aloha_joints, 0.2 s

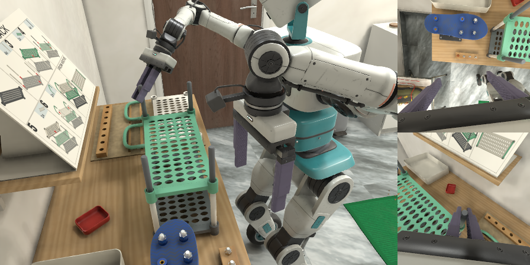R joints 121 59 -105 119 -101 57 46, 546 -183 284, 66 26 -70, 37 -93 0, 15. L joints 141 57 -118 83 -66 109 -157, 439 399 345, 0 0 -100, 0 -100 0, 128. Torso joints 337. Base. Camera 709 802 786, -29 -78 -56, -92 39 -5
[2.454, 0.998, -2.054, 1.442, -1.157, 1.908, -2.740, 1.00, 2.111, 1.029, -1.839, 2.084, -1.768, 1.003, 0.795, 0.12, 0.337, 0.000, 0.000, 0.000]

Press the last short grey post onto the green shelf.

[2.451, 0.996, -2.054, 1.439, -1.157, 1.907, -2.741, 1.00, 2.079, 1.035, -1.852, 2.097, -1.813, 0.980, 0.815, 0.00, 0.336, 0.000, 0.000, 0.000]
